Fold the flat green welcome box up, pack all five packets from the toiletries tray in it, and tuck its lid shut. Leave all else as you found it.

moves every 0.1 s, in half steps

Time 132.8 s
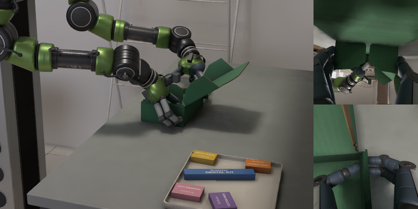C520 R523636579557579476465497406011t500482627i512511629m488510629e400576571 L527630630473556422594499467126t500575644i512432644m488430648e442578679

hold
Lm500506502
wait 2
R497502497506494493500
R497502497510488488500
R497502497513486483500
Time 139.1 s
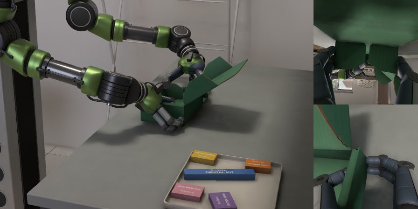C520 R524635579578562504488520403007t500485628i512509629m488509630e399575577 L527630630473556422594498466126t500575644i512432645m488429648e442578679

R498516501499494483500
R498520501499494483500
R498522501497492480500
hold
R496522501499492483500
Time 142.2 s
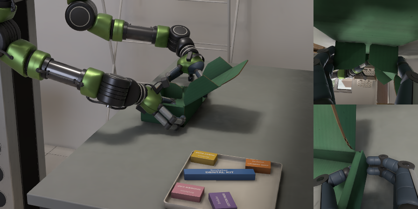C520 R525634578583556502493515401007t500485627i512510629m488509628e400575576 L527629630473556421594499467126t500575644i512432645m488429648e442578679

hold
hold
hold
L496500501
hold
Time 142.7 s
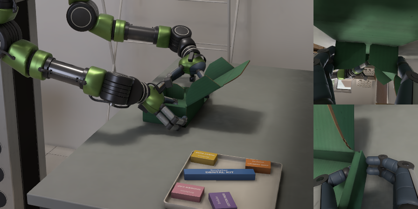C520 R526634578581559501491515402007t500484627i512509629m488508629e400576576 L528630630473556421595500467126t500575644i512432645m488429648e442578679

R498506501
R498512501500496492500
R498518501501494490500
R498522501500494487500
R496528501498494487500
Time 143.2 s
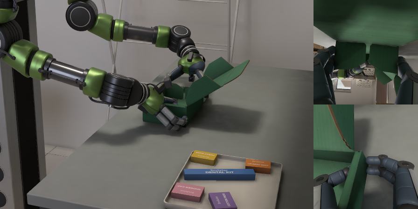C520 R526634578582558503492516402007t500484627i512509629m488508628e401576576 L528629630474556421595500468126t500576644i512432645m488429648e442578679

R496534499498492485500
R496538499
R496540499498492485500
hold
R494544500 Li500520503m500503501
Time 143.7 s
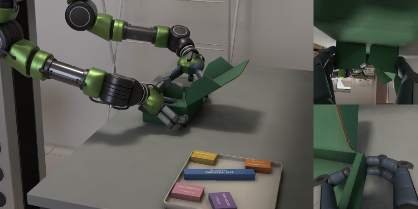C520 R527634578584555503496511401006t500484627i512508629m488508628e401576576 L527629630474556421595500468126t500576644i512433645m488430648e442578679

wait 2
Rt500511493i500491495m500492496
Rt500508495i500493496m500494497
Rt500507496i500495497m500495498
Rt500505497i500496498m500496499
Rt500505498m500497499
Rt500504498i500497498
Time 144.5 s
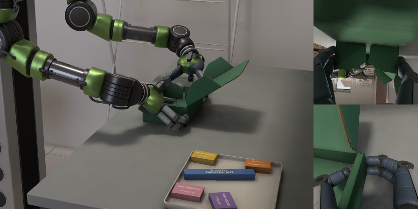C520 R527633578584555503497510401007t500484627i512508629m488508628e401576576 L527629630474556421595500468126t500576644i512433645m488430648e442578679

Ri500497499m500498500
Rt500503499
hold
Ri500497499
hold
Rt500502499i500498499 Lt500489504i500515503m500503501
L505502497t500496501i500505501m500501500
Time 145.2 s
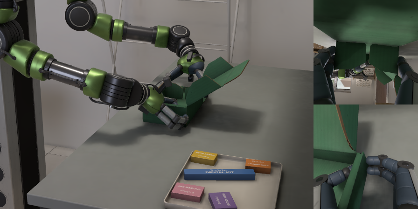C520 R527634578584555503496512401008t500484627i512509629m488509629e401576576 L527629630474556421595500468126t500576644i512433645m488430648e442578679

L506502495t500501500i500499500m500499500
L507502496t500502500i500498500m500498499
L507502496
L507502496
Lt500499501i500505502m500501500
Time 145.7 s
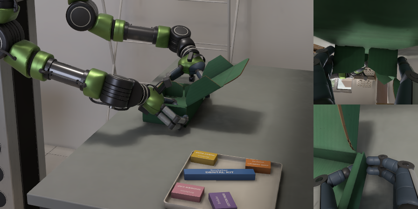C520 R527634578584555504497513401008t500483627i512509629m488508629e402576576 L528630630473556421594499467126t500579643i512429645m488427647e443578679

Lt500496502m500500499
Lm500501500
Lt500498501
Lt500497501i500508502m500503501
Lt500493502i500512503m500507502
Ri500498500m500499500 Lt500491504i500513504m500508503
R491540503508504494500t500501500i500499500 Lt500493503i500511503m500506502
R490534505507508498500t500499500i500501500m500501500 L503502497t500496502i500509503m500503502
R490528505508510500500t500498500i500502500m500502500 Lt500498501i500507502m500501501
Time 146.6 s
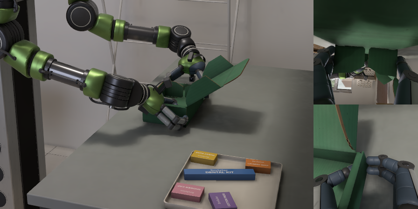C520 R527634578582557504495514401009t500482628i512509629m488508629e401576576 L528630630473556421594499467126t500576645i512430645m488429647e443578679

R490520505504510501500t500497500i500504500m500504500 L501500496t500499500
R491510508502510499500t500496500i500505500m500505500 L499500498t500499500i500506502m500501500
R493502508498510499500t500494501i500509501m500511501 Lt500496501i500509502m500504501
R493502510498508501500t500493501i500508501m500512502 Lt500491504i500512503m500507502
R493502510496508505500t500495501i500506501m500512502 L496498499m500506502
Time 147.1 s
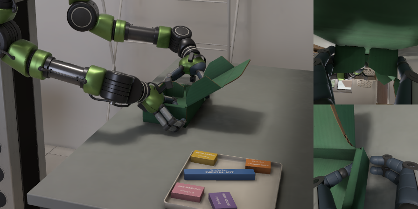C520 R525635579578563501487517402025t500475629i512518630m488517629e399576576 L528630630473556422594499467126t500577644i512431646m488429647e443578679

R491502508500506508500t500498501m500509502 Lt500494502i500508502m500503501
R492504506501506511500m500508501 Lt500494502i500509502
R493504502
Rt500501500i500501500m500504501
Rt500502500m500502502 Lt500496502i500507502m500501500
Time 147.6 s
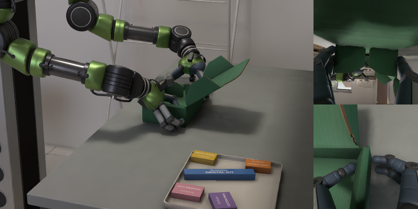C520 R525635580574567498483516403032t500473630i512520630m488524630e399575575 L528630630473556422594499467126t500576644i512431646m488430647e442578679

Rm500501502 Lt500497501i500506502
Lt500498501i500505502m500499500
Rt500502500m500500502 Lt500493503i500508502m500503501
Rm500500502 Lt500488505i500512503m500508503
Rm500499502 Lt500481506i500516503m500515504
